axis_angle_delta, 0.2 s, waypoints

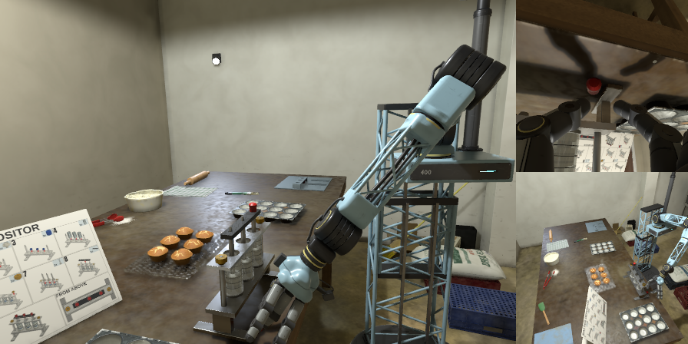R 624 -598 61, -1 -63 -78, 100 -3 0, 31, tips 0 -28 176, 30 125 157, 0 26 178, -30 125 157. Base. Camera 1363 -534 566, -98 -9 -20, -9 100 -3

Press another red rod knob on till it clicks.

position: -0.2 -0.5 -1.1; rotation: -0.89 0.23 0.40 1.0; gripper: 3.1; thumb: 0.0 0.0 0.0; index: 0.0 -0.1 0.0; middle: 0.0 0.0 0.0; ring: 0.0 0.0 0.0
base: 0.0 0.0 0.0
